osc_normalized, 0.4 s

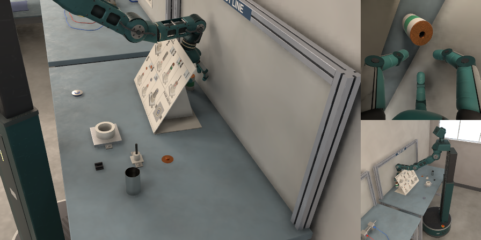R 632 -147 88, 39 -13 -91, 81 -43 41, 54, tips 0 -35 153, 30 18 152, -30 18 152. Base. Camera -463 -1121 887, 59 57 -58, 72 -70 4

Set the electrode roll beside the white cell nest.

[-0.009, 0.080, 0.059, 0.082, 0.032, -0.232, 0.27, 0.000, 0.000, 0.000, 0.000, 0.000, 0.000, 0.000, 0.000, 0.000, 0.000, 0.000, 0.000]
